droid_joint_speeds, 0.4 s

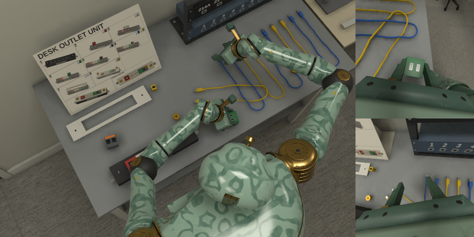R joints 79 67 -74 105 -128 65 3, 579 -332 161, 54 19 -82, 33 -94 0, 59. L joints 61 -14 -80 71 -135 71 -48, 361 -262 44, -14 -59 -80, -97 23 -1, 44. Torso joints 289. Base. Camera 34 164 1430, 29 -16 -94, -50 -86 -1

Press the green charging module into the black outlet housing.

[0.00, 0.00, 0.00, 0.00, 0.00, 0.00, 0.00, 0.47, 0.21, 0.06, 0.06, 0.31, -0.02, 0.21, 0.24, 0.73, 0.000, 0.000, 0.000, 0.000]
